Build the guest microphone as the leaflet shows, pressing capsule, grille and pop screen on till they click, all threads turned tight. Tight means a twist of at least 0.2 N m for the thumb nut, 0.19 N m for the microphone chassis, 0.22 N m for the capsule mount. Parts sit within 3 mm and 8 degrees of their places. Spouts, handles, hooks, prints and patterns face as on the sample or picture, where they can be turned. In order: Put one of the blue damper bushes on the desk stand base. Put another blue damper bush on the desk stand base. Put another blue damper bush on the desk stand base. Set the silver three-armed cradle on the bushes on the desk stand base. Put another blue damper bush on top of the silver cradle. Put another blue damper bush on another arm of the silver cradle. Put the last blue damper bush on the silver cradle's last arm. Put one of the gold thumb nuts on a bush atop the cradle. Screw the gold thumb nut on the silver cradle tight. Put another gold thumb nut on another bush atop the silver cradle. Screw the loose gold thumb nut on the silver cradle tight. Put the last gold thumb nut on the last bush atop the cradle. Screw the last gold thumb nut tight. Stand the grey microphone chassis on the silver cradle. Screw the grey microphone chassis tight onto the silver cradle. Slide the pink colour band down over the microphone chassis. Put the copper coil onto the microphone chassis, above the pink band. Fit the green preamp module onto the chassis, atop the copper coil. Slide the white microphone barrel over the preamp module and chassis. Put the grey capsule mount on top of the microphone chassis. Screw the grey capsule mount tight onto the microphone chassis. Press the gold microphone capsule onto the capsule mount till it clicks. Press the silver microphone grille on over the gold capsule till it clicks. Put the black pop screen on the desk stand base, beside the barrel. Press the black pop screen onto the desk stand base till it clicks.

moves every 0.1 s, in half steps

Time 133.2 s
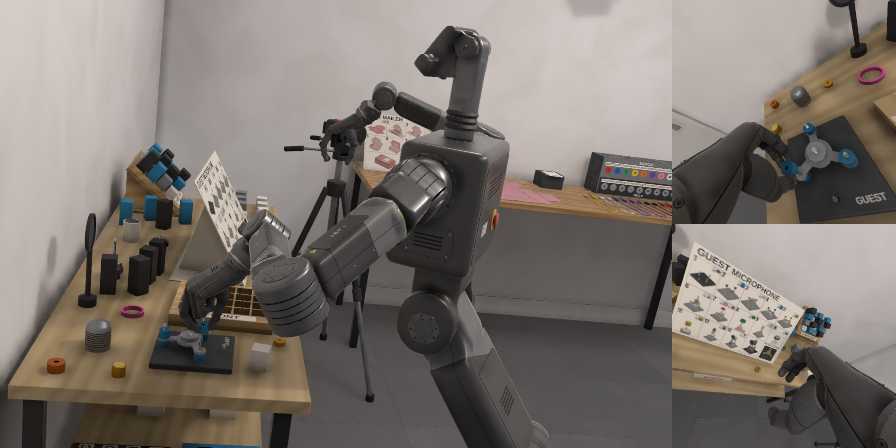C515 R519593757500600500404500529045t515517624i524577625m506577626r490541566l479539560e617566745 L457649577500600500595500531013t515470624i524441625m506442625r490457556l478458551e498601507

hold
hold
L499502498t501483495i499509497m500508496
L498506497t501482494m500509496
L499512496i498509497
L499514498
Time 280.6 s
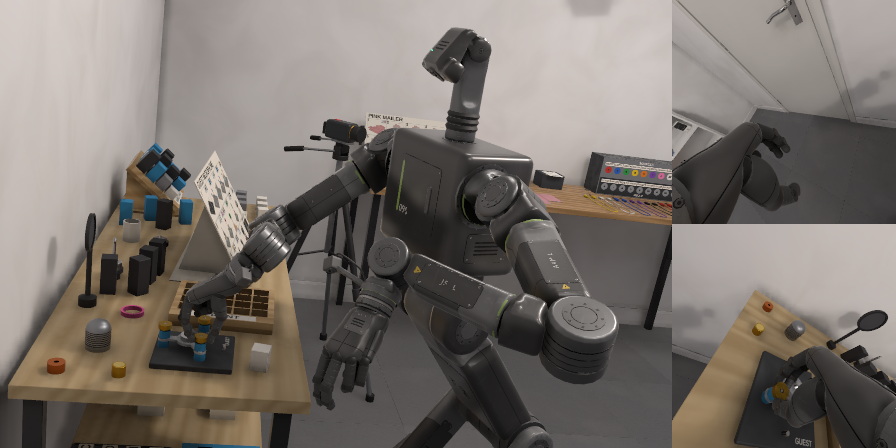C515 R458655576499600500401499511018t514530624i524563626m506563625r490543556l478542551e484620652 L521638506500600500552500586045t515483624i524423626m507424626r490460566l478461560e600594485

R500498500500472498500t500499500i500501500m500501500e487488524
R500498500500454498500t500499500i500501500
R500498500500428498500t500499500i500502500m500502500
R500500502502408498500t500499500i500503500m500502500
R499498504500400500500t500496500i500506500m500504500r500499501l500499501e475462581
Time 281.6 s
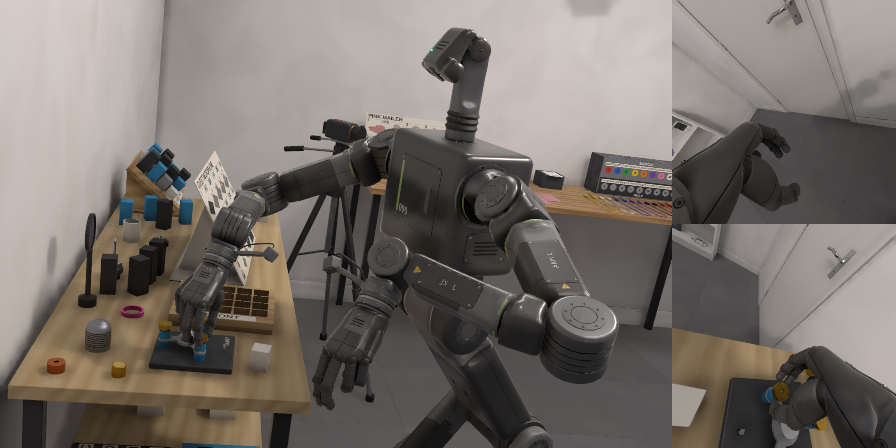C515 R458655576499600501468501405031t515524625i524570626m506569625r490541562l479539556e474605677 L521638506500600500552500586045t515483624i524423626m507424626r490460566l478461560e600594485

R498498502498424500500r500499503
R498498502498426500500
R500498502500422500500r500500502l500500501
R500498502500418500500r500501502
R502498500500412500500l500500501
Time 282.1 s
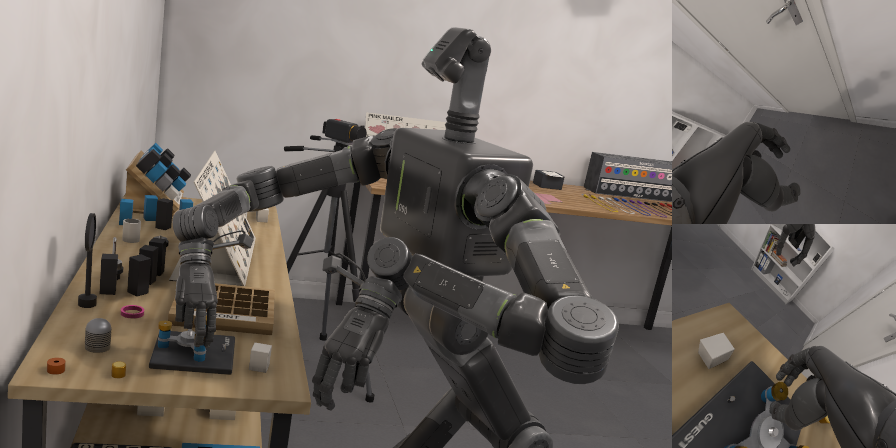C515 R457655576500600500536500407030t515524625i524570626m506569625r490540565l479538559e472601670 L521638506500600500552500586045t515483624i524423626m507424626r490460566l478461560e600594485

R500498500500404500500l500501501
R500496500500400500500
R502498502500402500500
R502498502500418500500
R502498502500438500500
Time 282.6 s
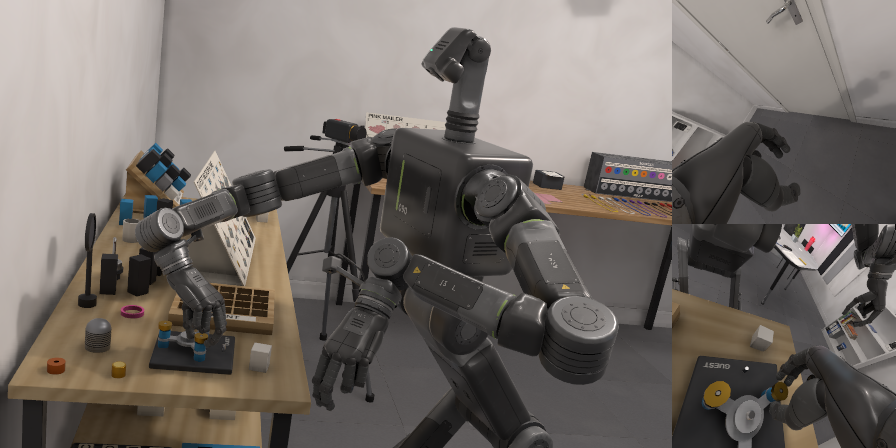C515 R457655576501600500593499463030t515524625i524570626m506569625r490540566l479539560e473598646 L521638505500600500552500586045t515483624i524423626m507424626r490460566l478461560e600594485

R499498504500466502500
hold
hold
hold
R502498502500494500500t500504500i499495500m500497500
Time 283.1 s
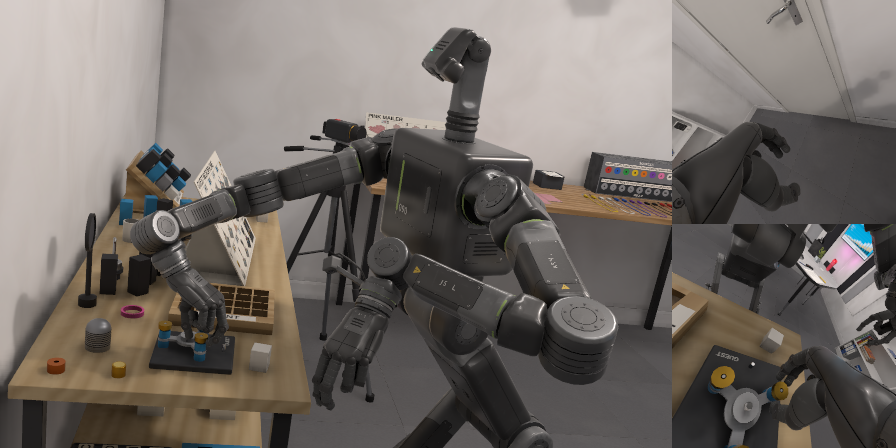C515 R457655576500600499597500478030t515524625i524570626m506569625r490540566l479539560e473596641 L521638506500600500552500586045t515483624i524423626m507424626r490460566l478461560e600594485

R502498502500490500500t500506500i499493500m500495500
R502498500500492500500t500506500i500493500m500495500
Rt500505500i500497500m500495500
Rt500507498i499495498m500498499r500500499l500500499
R500498502500504500500t501514495i499492497m500496497r500500497l500500497
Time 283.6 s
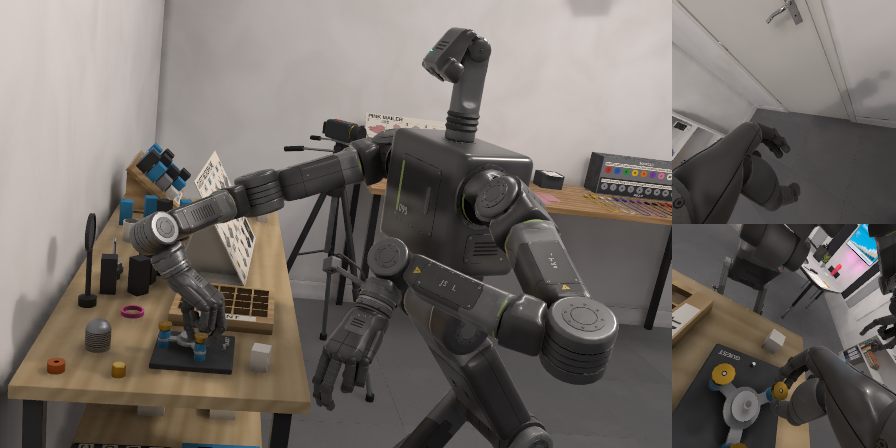C515 R457655576500600500598500483020t515529625i524564626m506563625r490540566l479539559e474596639 L521638505500600500552500586045t515483624i524423626m507424626r490460566l478461560e600594485

R500498502500522500500t502519493i499489496m500494496e493500523
R502498502500544500500m500493497r500500497l501501497
R501498504500574500500t502516495i498489497m500494498r500500497
R501498504500596500500t502513497i498491498m500496499r500500497l501501498
R501498504500606500500t503514496m500495499r500500497l500500498e494520614
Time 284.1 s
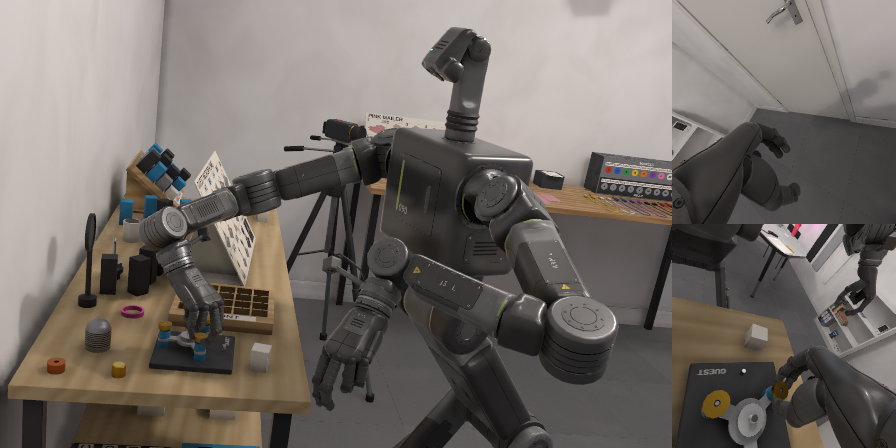C515 R457655576500600501579500439018t514530624i525563626m506563624r490540561l479540555e472599655 L521638506500600500552500586045t515483624i524423626m507424626r490460566l478461560e600594485

R502498502498604500500t504516495i498490497m499494498r500500497l500500498
R502498502498598500500t505519494i498489496m499493497l500500498
R502498502498590500500t505520494r500501498l500501498
R502498502500584500500
R502498500500578500500r499501498l500501499
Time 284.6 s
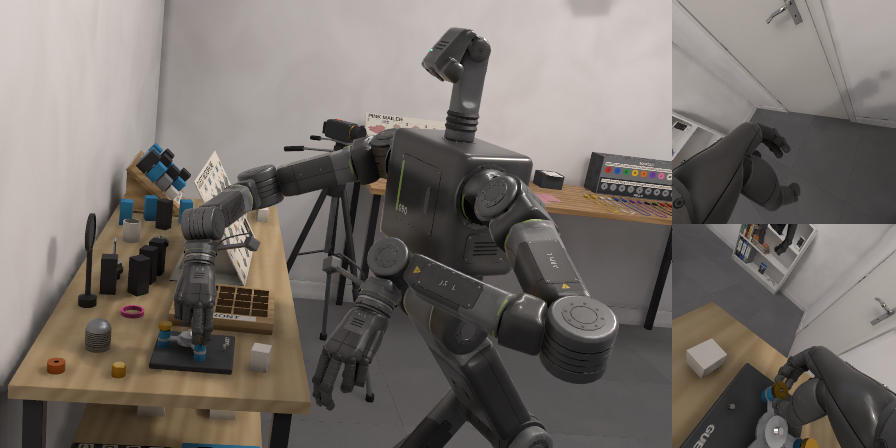C515 R457655576500600500507500400017t514530624i525563625m506562624r490541558l479541552e472601675 L521638506500600500552500586045t515483624i524423626m507424626r490460566l478461560e600594485

R502498500500578500500
R502498500500580500500
R502498500500586500500i497488497m500494498r500502499l500500499
R502498500500596500500
R502498498500604502500
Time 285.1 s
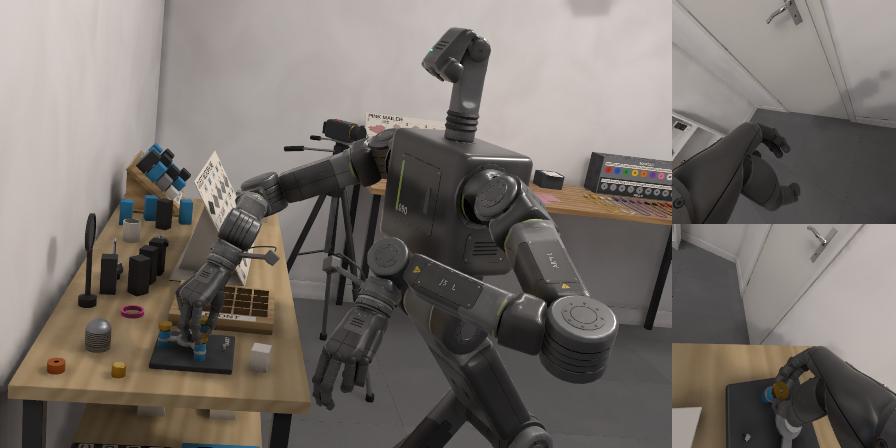C515 R457655577501600500437500422018t514530624i524563626m506562624r490543556l478542551e475607675 L521638506500600500552500586045t515483624i524423626m507424626r490460566l478461560e600594485

R502498498502608502500
R500498498502610500500e520536410
R500498498502608500500t506520494i498488496
R500498500502588500500
R500498500502566500500t507519494i498489496m500495498
